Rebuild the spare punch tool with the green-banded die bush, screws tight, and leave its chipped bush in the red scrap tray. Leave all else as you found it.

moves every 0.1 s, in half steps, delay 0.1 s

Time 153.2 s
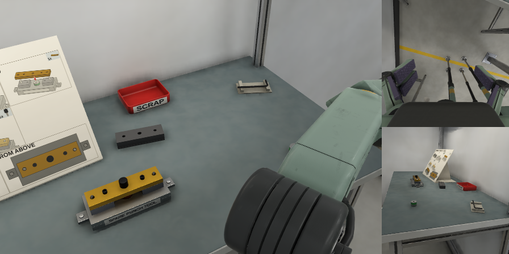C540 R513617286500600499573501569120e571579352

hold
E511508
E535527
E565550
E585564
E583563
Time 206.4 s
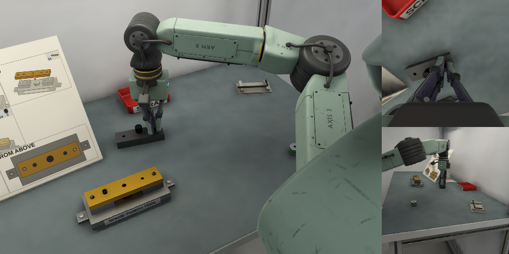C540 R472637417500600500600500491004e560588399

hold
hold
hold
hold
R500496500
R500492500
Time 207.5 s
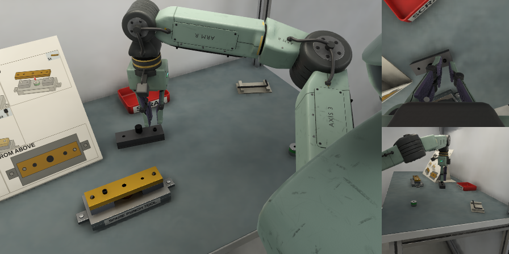C540 R472629417500600500599500489016e559584398

R487468468500566500500e489482494
R484484459500584500500e489496500
R483494452500596500500e489496500
R481496448500602500500e486500503
R481494448500602500500e486494500
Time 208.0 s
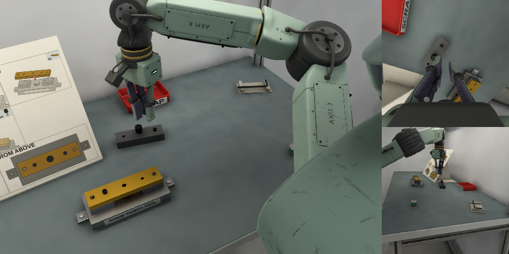C540 R468621408500600500573500431016e556579396

R484496451500600500500e486498500
R483496449500600500500e482506504
R481498448499604501500e480498500
R480498449500604500500e480496500
R481500451500600500500e476506504
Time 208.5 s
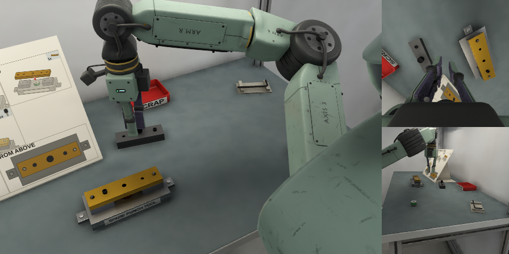C540 R463620393500600500485500401016e551578396

R481504448501602501500e475508506
R483506449501602501500e477500500
R483506449499604501500e475500500
R481506451499602501500e473502502
R481508451500602500500e469500500
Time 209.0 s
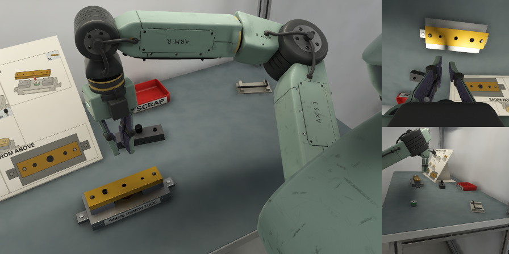C540 R458620379500600500410500456016e544579397

R481508448500602500500e467504502
R483506449499602501500e467508502
R484506453499594501500e473496496
R484506459500584500500e481476485
R488504469500562500500e487474485
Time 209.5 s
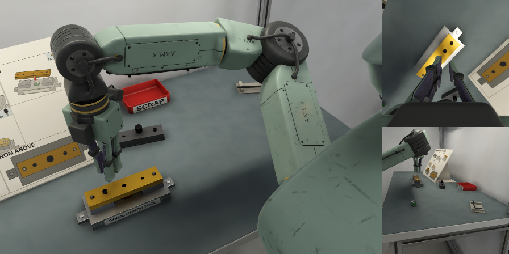C540 R453622366500600500412500547016e536579397

R493502482500538500500e491492494
R499500493499516501500e494506503
R500500497499506501500
hold
hold
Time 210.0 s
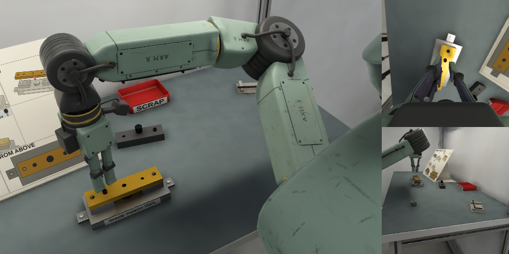C540 R451623361500600500432500573016e534576395

hold
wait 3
R499504501
R499512501
R500522500
R500528500
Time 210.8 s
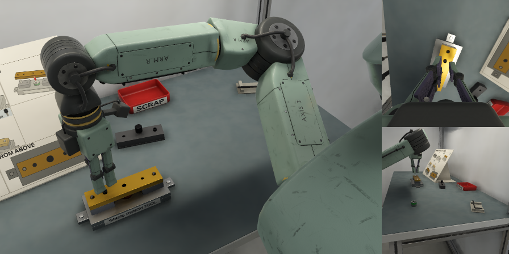C540 R451625361500600500431500573016e534577396

R500526500
R500522500
R500514500
hold
R501502501
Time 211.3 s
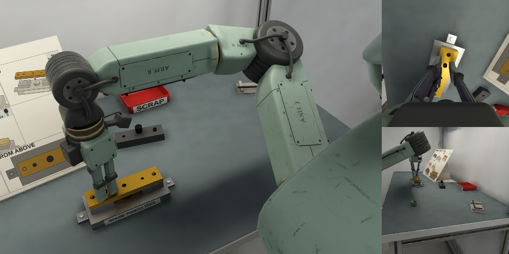C540 R451630361500600500431500573016e534579397

R500502500500500500484
hold
R500500500
hold
hold
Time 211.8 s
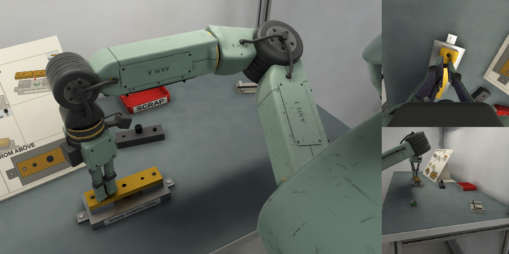C540 R451631361500600500431500573007e534579397

hold
hold
hold
R500500500500470500500
R499500499500438500500
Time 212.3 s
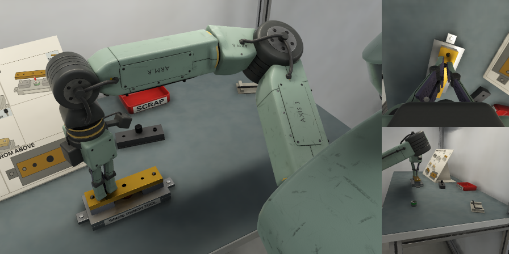C540 R451631361500600500429500570005e534579397

R499500499500416500500e482542516
R499500499500400500500
R500500497499394499500
R501500499499394499500
R501500499500390500500e494518506
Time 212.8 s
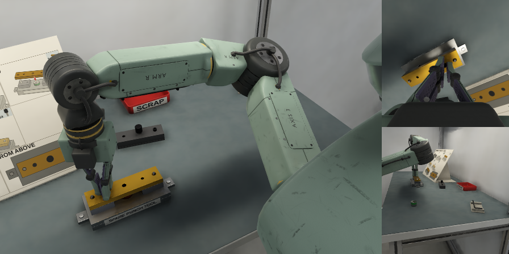C540 R451630361500600500400500492004e530589400

R501500499500392500500e500506503
R501500499500396500500e500498500
R501500499499394499500e499504501
R501500501499394499500e500500500
R501500501499392499500e500502500
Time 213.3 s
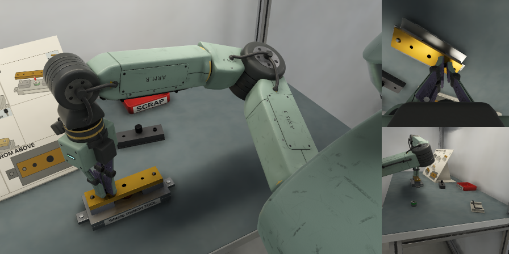C540 R451630361500600500454500411004e528591401

R501500501500394500500e503498500
R501500501500396500500e504494499
R501500501500408500500e504494499
R501500501500428500500
R500500503500458500500
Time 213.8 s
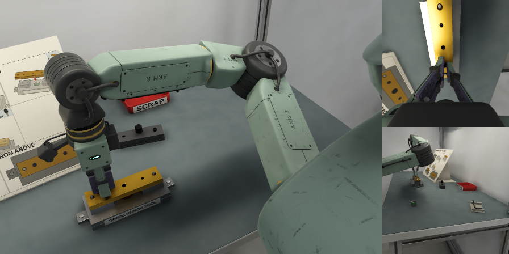C540 R451630361500600500543500410004e529591401

R499500501500484500500
hold
hold
R499500501500502500510
hold
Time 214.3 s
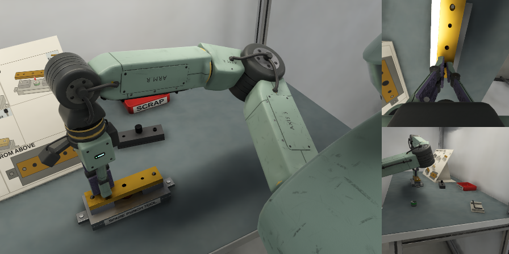C540 R451630361500600500555500416004e528592402

hold
hold
R500498500500516500500
R500494500500544500500
R500492500500574500500
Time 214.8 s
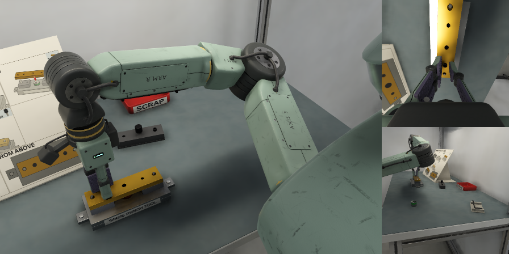C540 R451630361500600500546500411016e529592401

R500496500501594501500
R500498500501604501500
R500498500500606500500e507480493
R499500501499606501500e500500500
R497502500499608501500e500502500
